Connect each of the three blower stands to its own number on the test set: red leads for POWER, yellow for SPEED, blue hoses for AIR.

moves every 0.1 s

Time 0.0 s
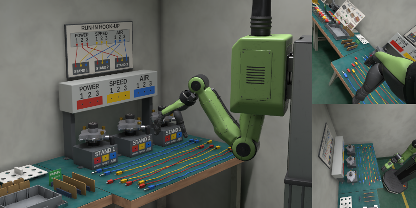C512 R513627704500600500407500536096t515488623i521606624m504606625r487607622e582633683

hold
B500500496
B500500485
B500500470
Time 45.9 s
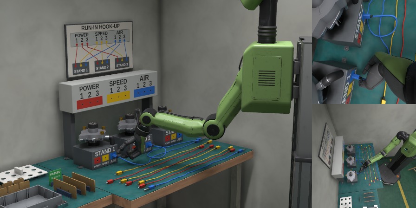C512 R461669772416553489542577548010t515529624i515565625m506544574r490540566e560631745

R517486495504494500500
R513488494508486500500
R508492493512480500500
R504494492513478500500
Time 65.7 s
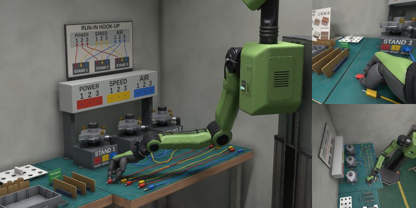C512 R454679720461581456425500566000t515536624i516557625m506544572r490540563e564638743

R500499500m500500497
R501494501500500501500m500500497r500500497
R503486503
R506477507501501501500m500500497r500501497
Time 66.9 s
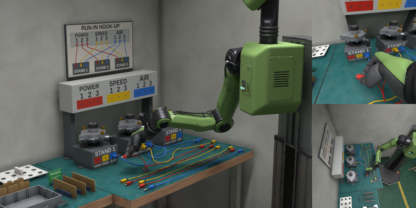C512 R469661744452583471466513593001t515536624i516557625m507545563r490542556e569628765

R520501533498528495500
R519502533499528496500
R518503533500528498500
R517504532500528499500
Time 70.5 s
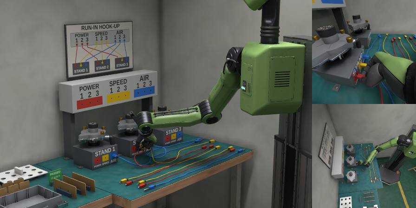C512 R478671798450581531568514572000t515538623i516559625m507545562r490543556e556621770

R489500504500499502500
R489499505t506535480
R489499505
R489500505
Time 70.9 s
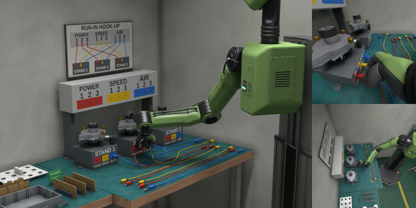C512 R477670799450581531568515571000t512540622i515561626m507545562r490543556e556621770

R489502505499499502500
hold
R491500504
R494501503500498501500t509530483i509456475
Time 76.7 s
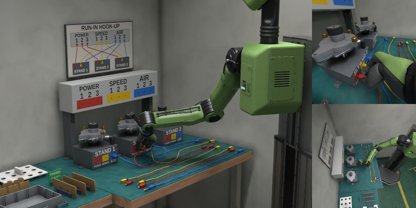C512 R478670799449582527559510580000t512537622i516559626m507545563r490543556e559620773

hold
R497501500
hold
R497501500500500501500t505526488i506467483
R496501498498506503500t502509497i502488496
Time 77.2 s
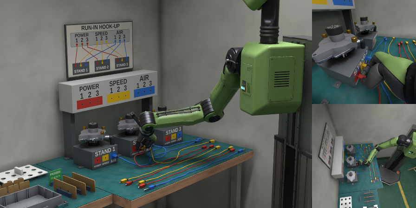C512 R478670799449582528560511579000t511537622i516559626m507545563r490543556e559620773

R496502497497511505500t500499500i500501500
R498502497498508504500t501498500i500502500
R501501498t501497500i500503500
R504501499500500500500
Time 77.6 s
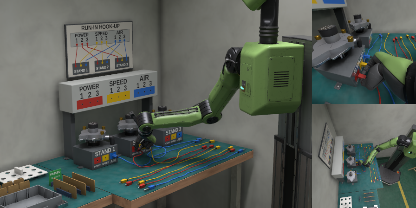C512 R478671798448580531567515573005t512534622i516563626m507545563r490543556e557621771

R506501500501500499500i499501499
Ri499501500m500500502r500499502
R501500499
Ri500501500
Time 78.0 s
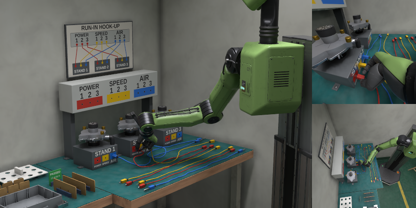C512 R479671798449580531567514573007t512533622i515564626m507544565r490542558e558621771

Rm500500501r500500501
Rt503499502i501493499m499499510r500498508
Rt503500502i500494500
Ri500495500r500499506
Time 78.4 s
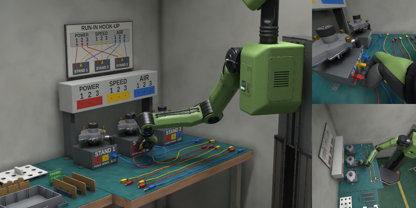C512 R479671798449580531567514573004t515532624i516559626m506543574r490540565e559621771

Rt501503501i501495500
Rt500504500i500497500
Rt501505499i501494498
Rt502515494i503484493m500500497r500501498
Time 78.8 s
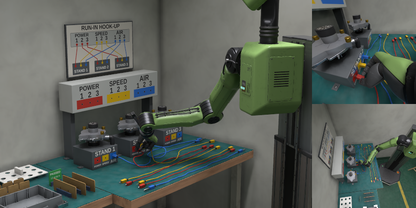C512 R479671798449580531567514573002t515533625i516557626m506543574r490540566e559621771

Rt503524490i505475488r500500497
Rt503527488i505474487m501500497r500500497
R499499500i505474487m501500497r500500497
Rm500500497r500500497
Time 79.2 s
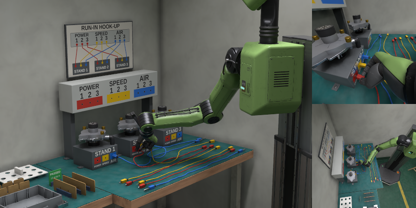C512 R479671798449580531567514573000t515535624i516556625m507544570r490540562e558621771

R498500500t503526489i505473487m500500497r500500497
R498500501m500500497r500500497
hold
Rm500500497r500501497
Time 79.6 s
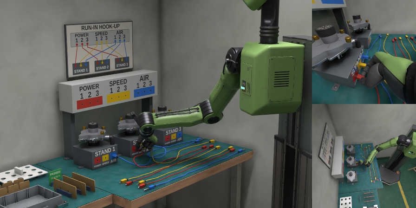C512 R479671798449580531567514573000t515535624i516557625m507544567r490541558e558621771

hold
Rm500500497
R497499501500499500500t504530486i506469483m500501498r500501499
R495498502500497498500t506537480i508462476m500501498r500502499
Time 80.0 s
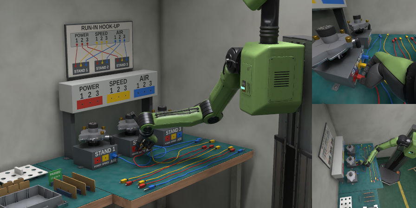C512 R479671798450581531567514573000t514535623i516557625m507545564r490542556e558621771

R493497503500496496500t506538479i508461475
R491497504500497497500i509461475
R490498504
R489500504t507535481
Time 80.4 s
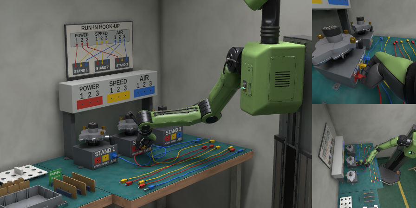C512 R478670799452583530565511575000t513537623i516558626m507545563r490543556e556621771

R489500504499498501500t507535481
R488499504
R488499505500499502500
R489501505
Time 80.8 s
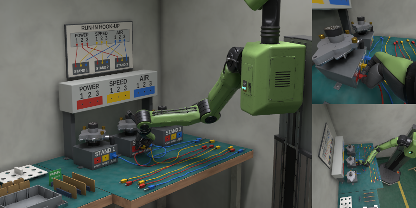C512 R477669799453583529565511575000t511540622i515561626m507545563r490543556e555621770

R489503505500498502500
R489502505
R490501505
R493502503
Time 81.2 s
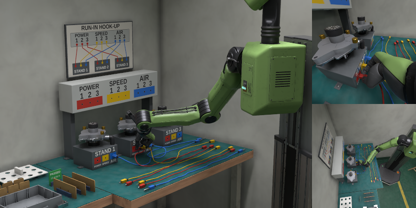C512 R477669799452583529565511575000t510541621i515562626m507545563r490543556e555621770

R497503501
R499503500500499501500
R499503500500499500500
R499502500
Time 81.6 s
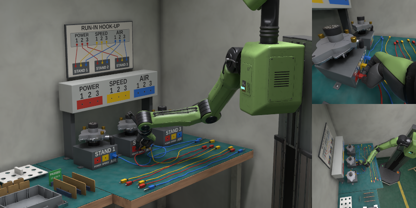C512 R477670799452583529565511575000t511541621i515562626m507545563r490543556e556621771

hold
hold
R498501499500502504500t506525488i507465483
R498502498499504506500t502509497i502487496
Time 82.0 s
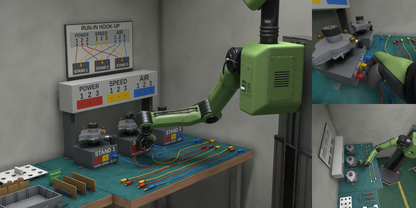C512 R478670799450581530566513574000t511540622i515562626m507545563r490543556e557621771

R500502498t500499500i500501500
R502502499500500501500t501498500i500502500
R504502499t501498500i500503500
R505501499t500497500i499503500
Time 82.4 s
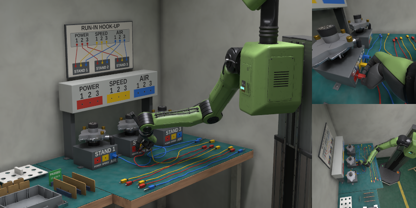C512 R478671798449580531566514573003t512537622i515565626m507545563r490543556e558621771

R503500499
hold
Rt500500499
R500500500500500500500
Rt504498502i501491499m499499511r500497511
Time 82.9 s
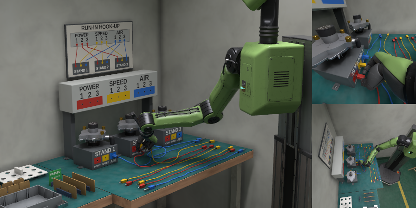C512 R479671798449580531567514573006t511535621i515567626m507545563r490543556e559621771

Ri502490499
Ri501491499r500498508
Rt501502501i500495500m500500503
Rt501508498i501490497m501500500r500500499
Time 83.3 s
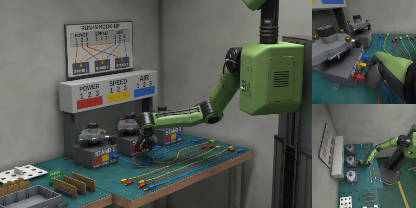C512 R479671798449580531567514573004t515532624i516558626m506544574r490540566e559621771

Rt502519493i503481491m500500497r500500497
Rt503526488i505473486
Rm500500497r500500497
R499499500t503526489m500500497r500500497
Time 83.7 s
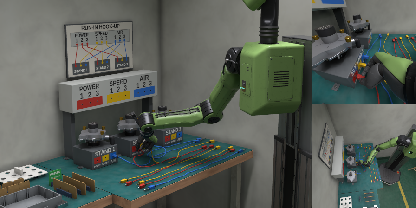C512 R479671798449580531567514573000t515535623i517557625m506544571r490540563e559621771

R498499500i505473487m500500497r500500497
Rm500500497r500500497
hold
Rm500500497r500501497
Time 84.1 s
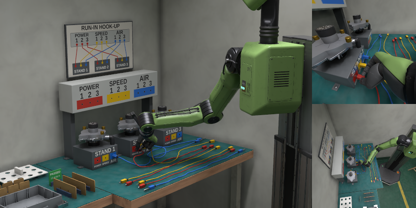C512 R479671798449580531567514573000t514535623i516557625m506544567r490540559e558621771

hold
Rm500500497
R498499501500499500500t504530486i506469483r500501499
R495498502500497497500t505537481i508462477m500501498
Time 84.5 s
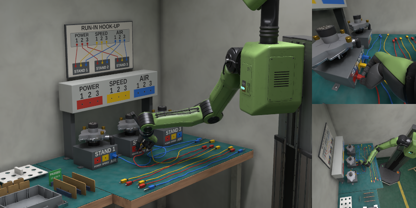C512 R479671798449581531566513574000t514535623i516557625m506544564r490542557e558621771

R492497503500496495500t506537480i509461476r500501499
R490497503r499501499
R489498504500498500500i509460474
R488499504
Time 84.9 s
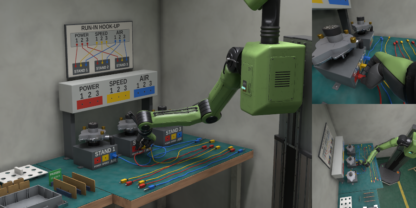C512 R478670799453583529565510575000t513538622i516559626m506545563r489543556e556621771

R488500504499499502500
R488500505
R488499505500498502500
R488500505
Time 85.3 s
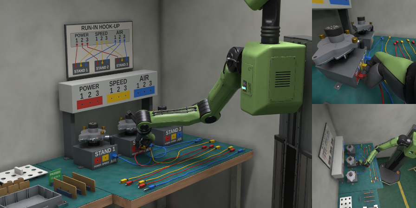C512 R477670799452583529565511575000t510541621i515562626m506545563r489543556e555621770

R488502505
hold
R490501505
R493502503t510529484
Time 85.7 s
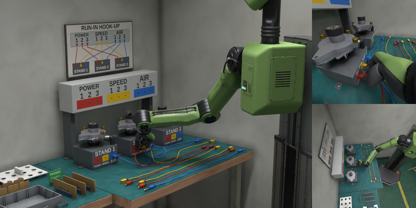C512 R477670799452583529565511575000t509542620i515563626m506545563r489543556e555621770

R497502501
R499502500
R500502500500499500500
R499502499
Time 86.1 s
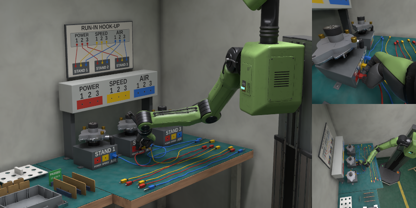C512 R477670799452583529565511576000t511541621i516562626m506545563r489543556e556621771

hold
hold
hold
R502500495t507524488i507461480
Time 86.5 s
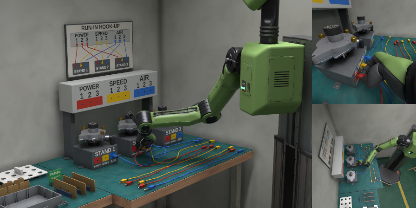C512 R478670799452583529565511576000t511541621i516562626m506545563r489543556e556621771

R507499489t506519491i506465484
R512496480t505516493i505469487
R514492472499497499500t506515495i503475490
R508490464497490498500t508515495i502480492
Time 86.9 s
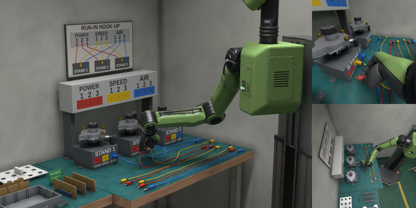C512 R482668789451583526561511578000t508537622i519556626m506545563r489543556e561622771

R498489458496482497500t509515495i501483493
R492490459496477496500t509515495i501485494
R488492462497474497500t509515496i503486495
R485494464498473499500t508514496
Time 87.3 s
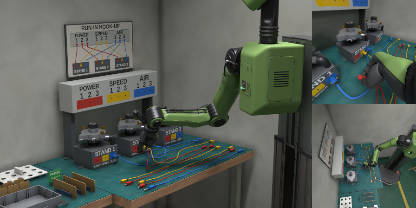C512 R479664771450586504531514594001t511536623i516558626m506545563r489543556e564624770

R484495464498473500500
R483496464499473500500t505515495i501486495
R482496465500473501500
R481496465501473503500
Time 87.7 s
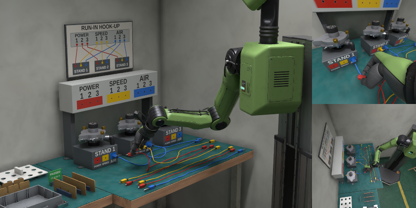C512 R472662754452586483490514598001t511536623i516558626m506545563r489543556e565627766

R480497464501473504500
R480499464502474505500
R480501463503474506500
R479503462503474508500
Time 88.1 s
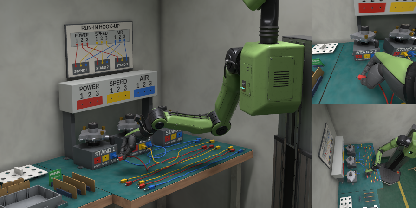C512 R463661738456583467451508587001t511536623i516558626m506545563r489543556e565631760

R478506461504475508500
R478515461504478507500
R480524463503482506500i502486495
R488530476501489503500
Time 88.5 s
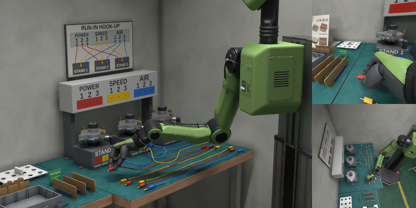C512 R454668721459581458426498568001t511536623i516558626m506545563r489543556e564637748

R495532490499496500500
R500527498
R502518501499500499500
R502509502
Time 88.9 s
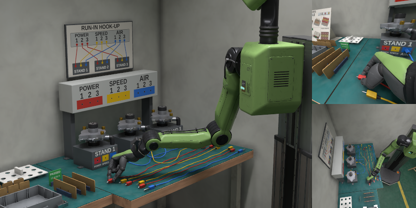C512 R454678720461581456425500566001t511536623i516558626m506545563r489543556e564638743

hold
hold
hold
Rt502508498i501493498
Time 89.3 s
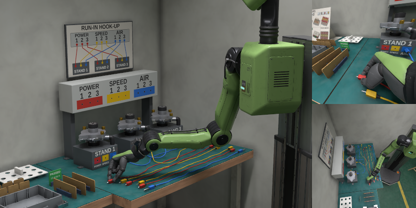C512 R454679720461581456425500566001t511536623i516559626m506545563r489543556e564638743

Rt499500500i500499500
Rt500498500i500501500
Rt501497500i500502500
Rt501496500i500503499
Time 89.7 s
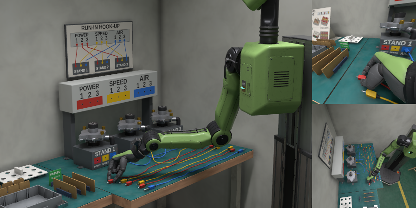C512 R454679720461581456425500566005t511533623i516561626m506545563r489543556e564638743

Ri499504500
Rt501498500i499505499m500499503r500499503
Rt502499501i499502500r501498506
Rt503499501m500499507r501498507
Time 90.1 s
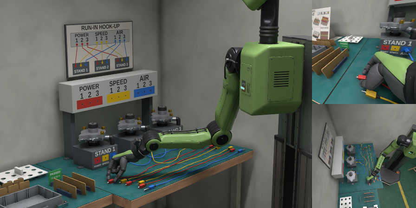C512 R454679720461581456425500566009t512530624i515565626m506544566r490541560e564638743

Rm500500505r500499506
R500501500499500502500m500500503r500500504
R501501501496501504500t501500500i500499499m500500502
R503502502494502505500m500500502r500500502
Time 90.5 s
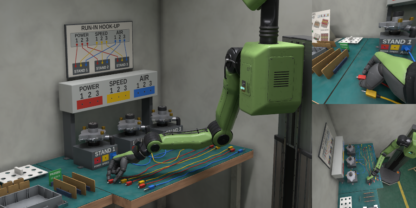C512 R454679720459579454426500567009t514530624i515565626m506544570r490541565e565638744

R503502503495501505500m500500502
R503502503497501503500m500500502
Rm500500502
Rt500499500m500500502
hold
